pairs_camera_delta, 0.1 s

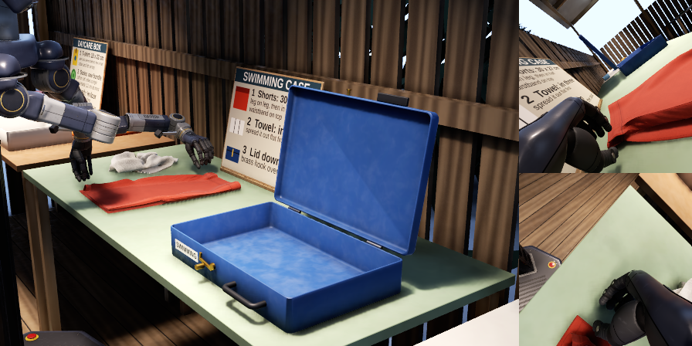R -631 14 2376, 25 97 -6, -51 19 84, 24, tips 15 27 125, 21 66 125, 4 67 125, -13 67 121, -27 69 109. L -221 -36 2499, 32 93 -18, -49 33 81, 24, tips 15 -27 124, 21 -67 125, 4 -66 125, -12 -66 122, -27 -69 109. Base. Camera 716, -1 -96 -28

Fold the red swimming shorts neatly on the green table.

R: position x=-4 y=-19 z=-1 rotation rx=+3.0 ry=+1.0 rz=+1.9 grip=+1 thumb thumb_x=+0 thumb_y=+0 thumb_z=+0 index index_x=+0 index_y=+0 index_z=+0 middle middle_x=+0 middle_y=+1 middle_z=+0 ring ring_x=+0 ring_y=+0 ring_z=+0 little little_x=+0 little_y=+0 little_z=+0 | L: position x=-6 y=-19 z=+2 rotation rx=+2.4 ry=-1.2 rz=+2.3 grip=+1 thumb thumb_x=+0 thumb_y=+0 thumb_z=+0 index index_x=+0 index_y=+0 index_z=+0 middle middle_x=+0 middle_y=+0 middle_z=+0 ring ring_x=+0 ring_y=+0 ring_z=+0 little little_x=+0 little_y=+0 little_z=+0 | base forward=+0 left=+0 turn_left=+0.0
